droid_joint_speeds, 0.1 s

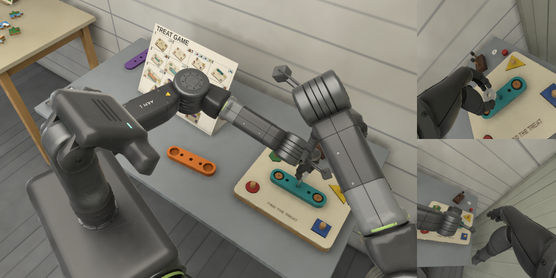R joints 115 34 -74 102 -99 101 -114, 446 -118 462, 1 1 -100, 100 0 1, 96, tips 15 -12 123, 21 106 124, 4 106 125, -13 107 122, -28 104 102. L joints 91 6 -104 74 56 -71 87, 573 -30 145, 1 1 -100, -99 -14 -1, 28, tips 16 -24 125, 24 -67 125, 6 -68 125, -10 -41 61, -21 -40 55. Torso joints 327. Base. Camera -30 -345 1010, 39 52 -76, 81 -59 1

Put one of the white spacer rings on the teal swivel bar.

[0.04, 0.08, 0.05, 0.15, 0.05, 0.05, 0.07, 0.00, 0.000, 0.000, 0.000, 0.000, 0.000, 0.000, 0.000, 0.000, 0.000, 0.000, 0.000, 0.000, 0.000, 0.000, 0.000, 0.05, 0.01, 0.00, 0.15, -0.03, -0.09, 0.11, 0.86, 0.000, 0.000, 0.000, 0.000, 0.000, 0.000, 0.000, 0.000, 0.000, 0.000, 0.000, 0.000, 0.000, 0.000, 0.000, 0.000, 0.011, 0.005, 0.00]
